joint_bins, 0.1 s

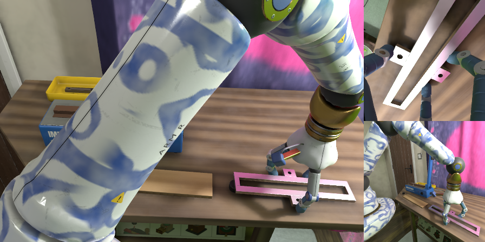R joints 44 37 -1 95 3 50 -56, 413 -336 17, 0 5 -100, 99 16 1, 79, tips 0 -57 146, 35 24 146, -35 24 146. Torso joints 448. Base. Camera -34 -162 527, 75 12 -65, 18 -98 3

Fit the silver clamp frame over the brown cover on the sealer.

128 127 128 128 128 129 128 115 128 128 128 124 131 127 132 131 127 128 128 128 128
